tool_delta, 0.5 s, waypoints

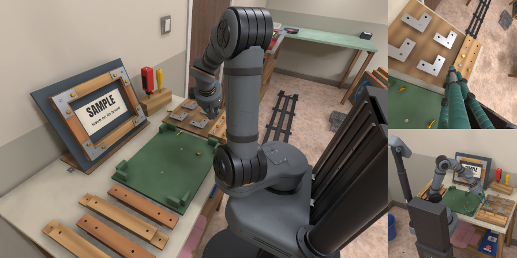R 114 499 743, 23 85 47, 62 -50 61, 16. Base. Camera 582, 4 62 79, 100 -7 0

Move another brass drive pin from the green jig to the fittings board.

R512617571477516567498
